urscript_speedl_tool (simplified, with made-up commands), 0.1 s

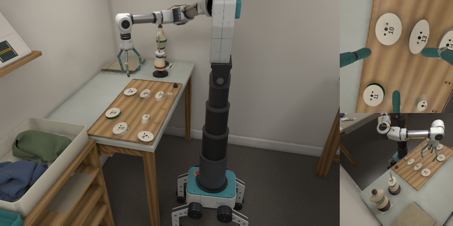R -261 658 1488, 0 100 1, 86 0 -52, 99, tips 0 -56 199, 48 28 200, -48 28 199. Base. Camera 1652, -1 55 84, 100 3 0

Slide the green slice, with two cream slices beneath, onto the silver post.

speedl(in_tool([-0.212, 0.014, 0.121, 0.01, -0.01, -0.16]), a=5)
rq_move(110)
set_thumb([0.000, 0.000, 0.000])
set_index([0.000, 0.000, 0.000])
set_middle([0.000, 0.000, 0.000])
set_base([0.000, 0.000, 0.00])
